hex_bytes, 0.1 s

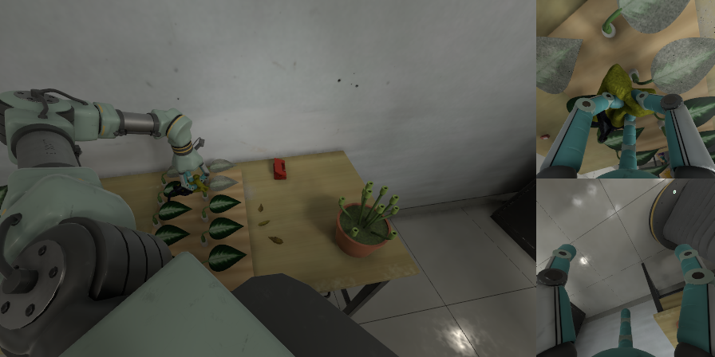R 477 497 -182, 0 100 0, -65 0 76, 142, tips 0 -82 147, 71 41 147, -71 41 147. L -260 590 543, 0 100 0, 99 0 17, 10, tips 0 15 144, 4 -8 141, -15 0 143. Base. Head 40 46. Camera 698, 0 72 69, 100 0 0

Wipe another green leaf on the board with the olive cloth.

8008008008008008000008008008008008008008008008008008BF7F5800800800C45800800800800800800800800800800800800800800
